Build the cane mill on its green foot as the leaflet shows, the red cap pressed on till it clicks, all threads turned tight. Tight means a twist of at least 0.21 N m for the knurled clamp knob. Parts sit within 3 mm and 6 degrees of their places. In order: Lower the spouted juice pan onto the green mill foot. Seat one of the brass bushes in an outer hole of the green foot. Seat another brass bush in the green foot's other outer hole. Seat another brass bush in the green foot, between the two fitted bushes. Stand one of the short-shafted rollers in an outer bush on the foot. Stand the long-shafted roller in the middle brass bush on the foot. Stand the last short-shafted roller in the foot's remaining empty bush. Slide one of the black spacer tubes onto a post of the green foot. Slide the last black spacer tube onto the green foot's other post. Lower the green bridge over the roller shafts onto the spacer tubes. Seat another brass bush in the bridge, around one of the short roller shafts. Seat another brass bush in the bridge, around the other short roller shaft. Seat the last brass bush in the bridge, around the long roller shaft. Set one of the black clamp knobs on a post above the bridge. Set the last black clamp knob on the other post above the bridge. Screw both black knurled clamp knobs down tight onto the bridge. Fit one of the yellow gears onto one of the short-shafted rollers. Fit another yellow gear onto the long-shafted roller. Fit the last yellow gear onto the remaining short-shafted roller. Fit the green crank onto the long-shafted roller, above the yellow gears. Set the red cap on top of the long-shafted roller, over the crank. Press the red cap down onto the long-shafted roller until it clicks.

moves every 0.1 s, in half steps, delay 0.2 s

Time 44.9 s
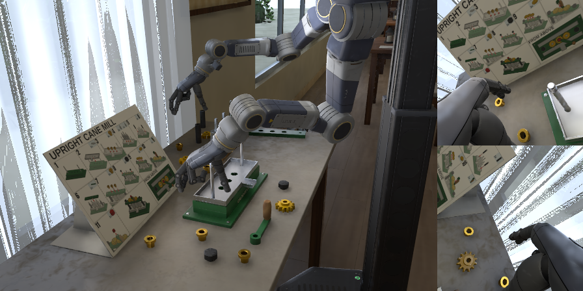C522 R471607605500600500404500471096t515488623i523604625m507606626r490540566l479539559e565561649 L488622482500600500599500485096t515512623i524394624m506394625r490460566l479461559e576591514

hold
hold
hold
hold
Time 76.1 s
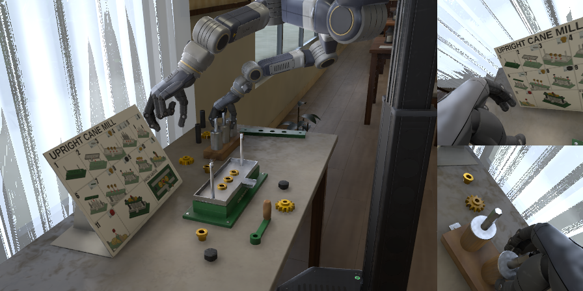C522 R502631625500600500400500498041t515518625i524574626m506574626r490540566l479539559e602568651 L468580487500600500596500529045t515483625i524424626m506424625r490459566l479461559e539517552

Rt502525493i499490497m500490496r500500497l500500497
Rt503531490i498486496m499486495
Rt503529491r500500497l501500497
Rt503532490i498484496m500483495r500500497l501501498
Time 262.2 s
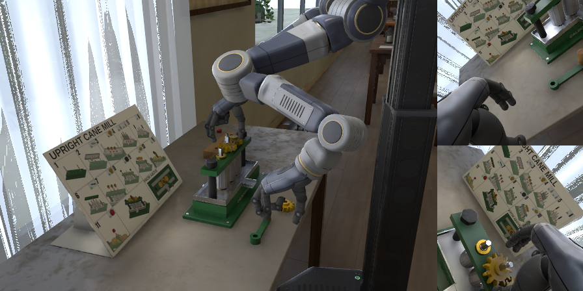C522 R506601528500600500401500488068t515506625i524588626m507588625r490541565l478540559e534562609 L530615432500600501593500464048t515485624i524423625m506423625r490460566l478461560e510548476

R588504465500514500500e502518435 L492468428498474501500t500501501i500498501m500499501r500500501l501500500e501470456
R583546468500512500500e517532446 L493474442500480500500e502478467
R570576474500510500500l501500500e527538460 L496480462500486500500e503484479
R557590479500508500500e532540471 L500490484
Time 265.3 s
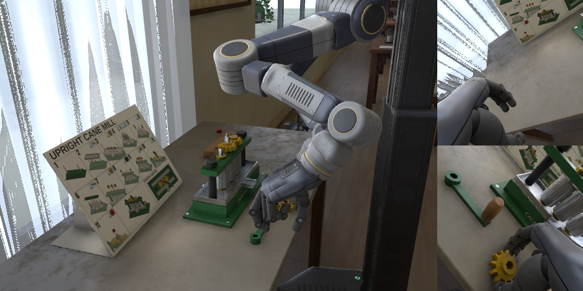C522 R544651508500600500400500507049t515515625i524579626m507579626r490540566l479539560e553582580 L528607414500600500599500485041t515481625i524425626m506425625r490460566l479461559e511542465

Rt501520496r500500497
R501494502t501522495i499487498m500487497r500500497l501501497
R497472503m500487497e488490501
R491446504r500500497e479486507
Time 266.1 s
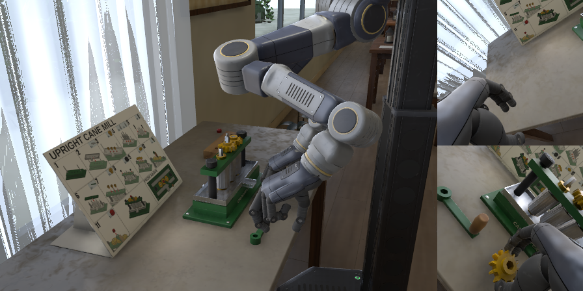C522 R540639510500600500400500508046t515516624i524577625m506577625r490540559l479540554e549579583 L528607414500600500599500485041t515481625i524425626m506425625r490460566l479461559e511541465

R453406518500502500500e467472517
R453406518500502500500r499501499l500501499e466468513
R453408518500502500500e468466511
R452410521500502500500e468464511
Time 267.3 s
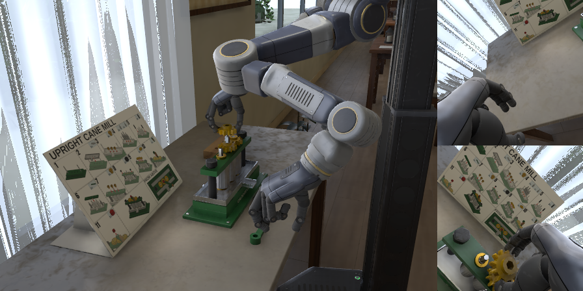C522 R502597524500600500401500514046t515516624i524577625m506577625r490542556l478541551e532562596 L527607414500600500599500485041t515481625i524425626m506425625r490460566l479461559e511541465

hold
hold
R500498484
R496500468
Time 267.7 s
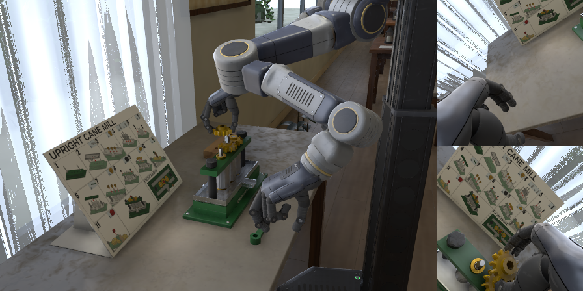C522 R500597524500600500401500514046t515516624i524577625m506577625r490542556l478541551e532561598 L528607414500600500599500485041t515481625i524425626m506425625r490460566l479461559e511541465

R496510468
R498522478
R500528492
R502528499
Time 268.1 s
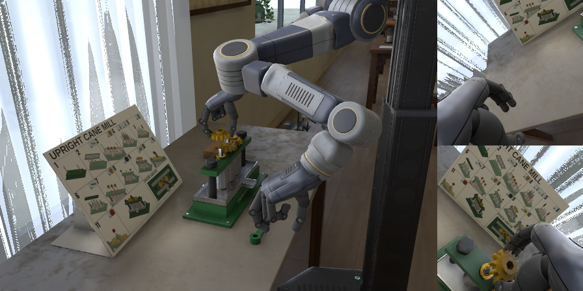C522 R499599519500600500401500514046t515516624i524577625m506577625r490542556l478541551e531561593 L528607414500600500599500485041t515481625i524425626m506425625r490460566l479461559e511541465

R503524503498502501500
R502516501
R502512501e498500501
R502512501
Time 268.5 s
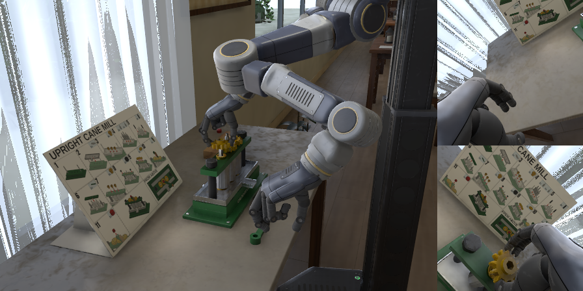C522 R498605518500600500401500515046t515516624i524577625m506577625r490542556l478541551e533563592 L528607414500600500599500485041t515481625i524425626m506425625r490460566l479461559e511541465

hold
hold
hold
hold
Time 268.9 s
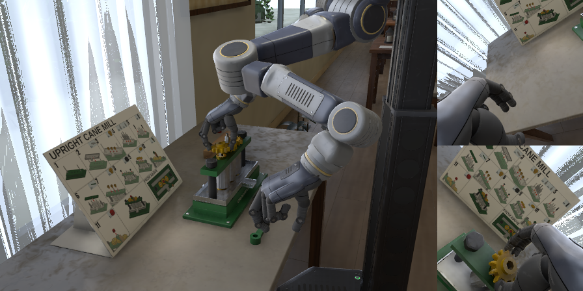C522 R498608518500600500401500515046t515516624i524577625m506577625r490542556l478541551e533564592 L528607414500600500599500485041t515481625i524425626m506425625r490460566l479461559e511542465

R502506501
R502516501500498500500t501517497i499491499m500491498
R502520501t500506500i500497500m500497500
R502516501t500499500i500501500m500501500
R502508501t500498500i500502500m500502500
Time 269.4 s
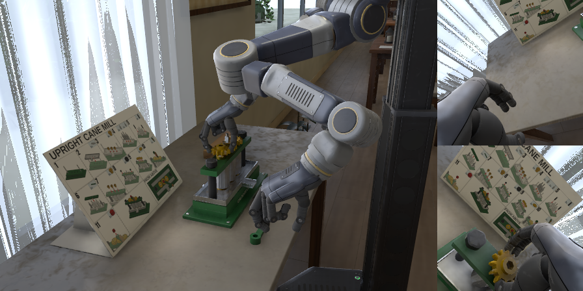C522 R498611518500600500401500514046t515516624i524577625m506577625r490542556l478541551e534565593 L528607414500600500599500485041t515481625i524425626m506425625r490460566l479461559e511542465

Rt500497500i500503500m500503500
R503502503t500496500i500504500m500504500
Rt500493500i500506500m500506500r500500503l500499504
Rt500495500r500499504l500499503
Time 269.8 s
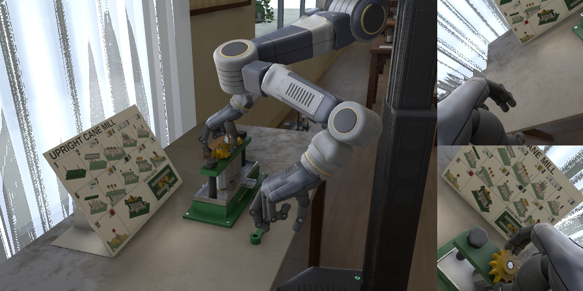C522 R498612518500600500401500514053t515512624i524580625m506580625r490542556l478541551e534565593 L528607414500600500599500485041t515481625i524425626m506425625r490460566l479461559e511542465

Rt500498500r500498507l501498506
R502482501r500499504l500499503
R502456501r500500504l500500503
R500432515500498500500t500509500i500491500m500491500r500500504l501500503e482474509
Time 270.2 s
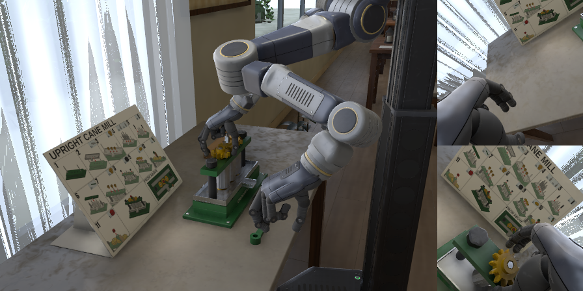C522 R498612518500600500401500514062t515508624i524585625m506585625r490541561l478540555e534566593 L528607414500600500599500485041t515481625i524425626m506425625r490460566l479461559e511542465

R493420537500494500500t500512500i500488500m500488500e481470532
R484436566500492500500t500512500i500488500m500488500l501499502e493480562 L500504515
R479468592500490500500t500503500i500499500m500499500e511496588 L496516538498504501500
R474496606500488500500t501510498i499496499m500496498r500500498l500500499e526506601 L490528565498510501500
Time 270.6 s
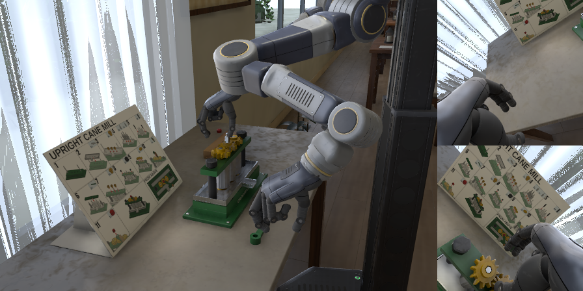C522 R496596525500600500401500511041t515518625i524574625m506574625r490541566l479539559e531560600 L527608415500600501599500485041t515481625i524425626m506425625r490460566l479461559e511542466

R474516606500488500500t500499500i500499500m500499500r500499500l500500501e541512601 L488538582500512500500
R475526604500488500500t500507499i499494499m500494499r500500499l500500499e549512595 L488542588500512500500
R477530601500488500500t499498501i500499501m500500501r500500501l500500501e556510589 L488544590500512500500
R475530602500488500500t500507499i500497500m500498500r500500499l500500499e562508581 L486544590500512500500
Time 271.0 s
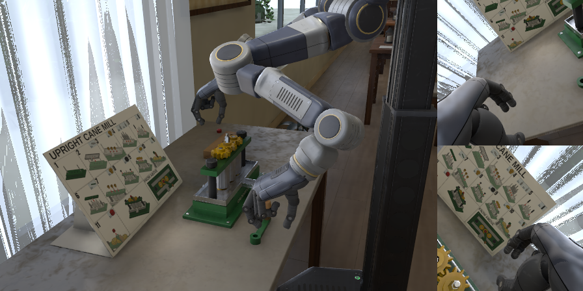C522 R491598545500600500400500503034t515523624i524572625m506572625r490540565l479539559e537562617 L525614429500600500597500478041t515481625i524425626m506425625r490460566l479461559e509544475

R475532602500488500500t500498501i501502501m500502501r500500501l500500501e564504572 L486544590500512500500
R475534602500488500500t500498500e560498565 L486542590500512500500
R475532602500488500500i500502500e556492558 L486542588500512500500
R475530602501488502500e552488550 L488538580502512501500e518510576
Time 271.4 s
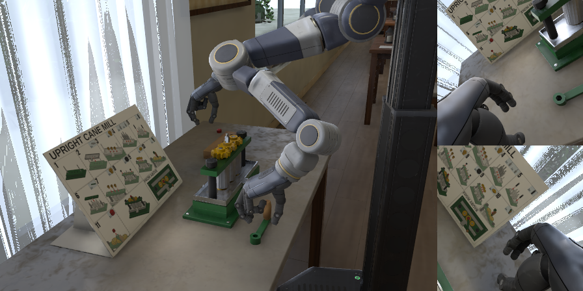C522 R485605567500600500400500493031t515525624i524571626m506571625r490540565l478539559e550564635 L522625448500600499595499469041t515481625i524425626m506425625r490460566l479461559e508546493

R475530602501488502500 L491530562502510501500e525522574
R475532602500488500500 L496518540500506500500e524518552
R475530602500488500500 Le510506524
R474532600500488500500 L501502502
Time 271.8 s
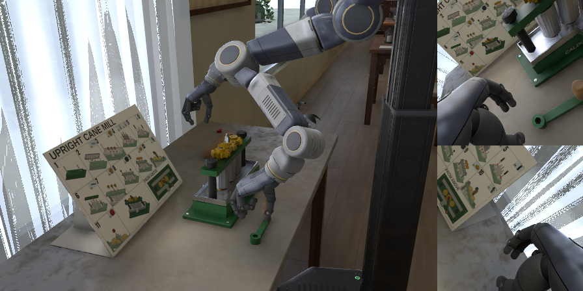C522 R478613593500600500401500483035t515522624i524572625m506572626r490540566l478539560e564560649 L519632465500600500592500461041t515481625i524425626m506425625r490460566l479461559e513549511

R474530598502488499500 L501500498
R478528589502490501500
R482522573501492502500
R490514548500494500500
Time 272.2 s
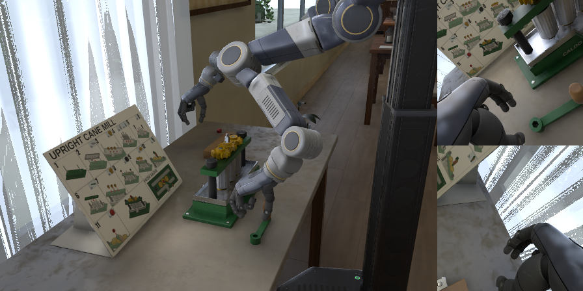C522 R472620614500600500403500474035t515522624i524572625m506572626r490540566l478539560e568556653 L519633465500600500592500461041t515481625i524425626m506425625r490460566l479461559e513550512

R497504519
R501500502
hold
hold
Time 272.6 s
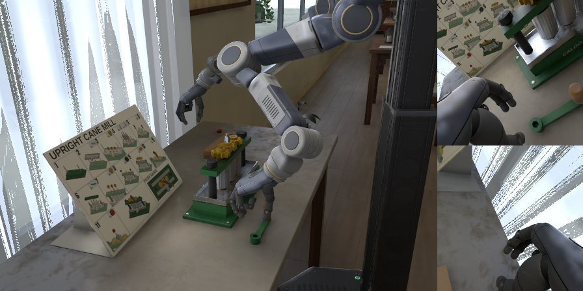C522 R471622621500600500404500472035t515522624i524572625m506572626r490540566l478539560e568556653 L519632465500600500592500461041t515481625i524425626m506425625r490460566l479461559e513550512

hold
R503498497
R503498495 L499500498
hold
L501500498
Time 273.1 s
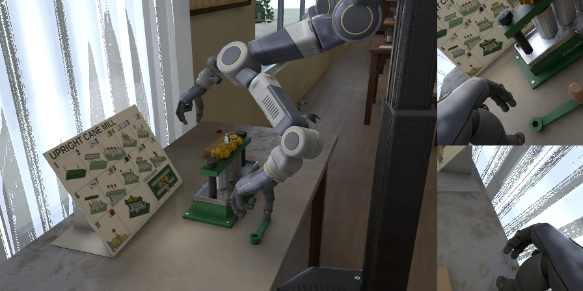C522 R471622620500600500404500472035t515522624i524572625m506572626r490540566l478539560e568556653 L519633465500600500592500461041t515481625i524425626m506425625r490460566l479461559e513550512

L501500498
hold
L502502499
L505520503
L506538507e517526508
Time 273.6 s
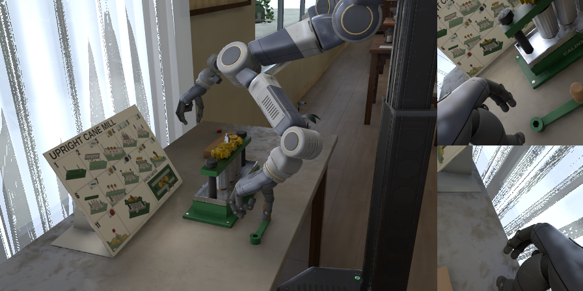C522 R471622620500600500404500472035t515522624i524572625m506572626r490540566l478539560e568556653 L518633465500600500592500461041t515481625i524425626m506425625r490460566l479461559e513550512

L504548509e524536514
L506548509e521532511
L506544509e515524502
L503540505t500495500i500506500m500504500e518526506
